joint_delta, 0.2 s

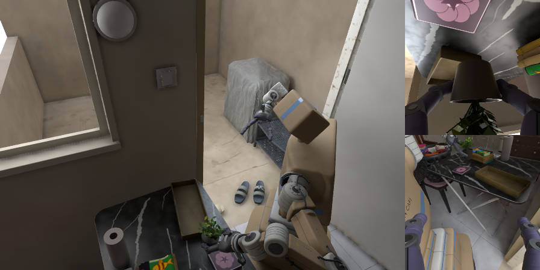R joints 90 52 -28 144 -62 25 -146, 288 -79 887, 6 88 -47, 99 -13 -10, 126, tips 0 -74 146, 0 74 147. L joints 107 125 -64 126 -66 28 -6, 311 499 797, 70 -28 -66, 37 93 1, 55, tips 0 40 146, 0 -32 146. Torso joints 193. Camera 122 1077 1742, 29 -74 -60, -93 -38 1

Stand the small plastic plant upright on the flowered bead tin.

R500500500500500499500500 L509588443499495567369485t500489499i500515497
